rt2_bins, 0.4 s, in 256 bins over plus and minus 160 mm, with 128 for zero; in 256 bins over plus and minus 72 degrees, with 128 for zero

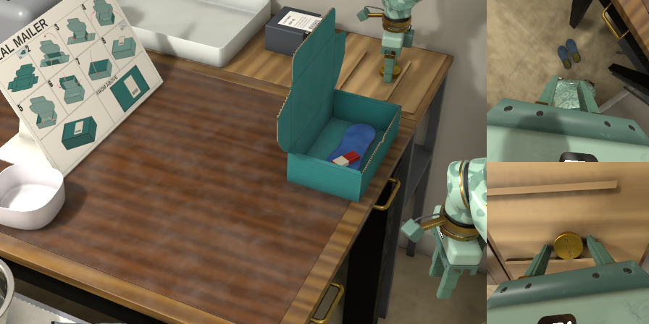R 256 -659 19, 0 0 -100, -46 -89 0, 70. L 446 119 116, 9 -1 -100, -12 -99 0, 38. Base. Camera 926 943 1101, -14 -76 -63, -98 19 -1

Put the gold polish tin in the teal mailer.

0 128 129 137 128 128 128 162 128 128 128 128 128 128 166 128 128 128
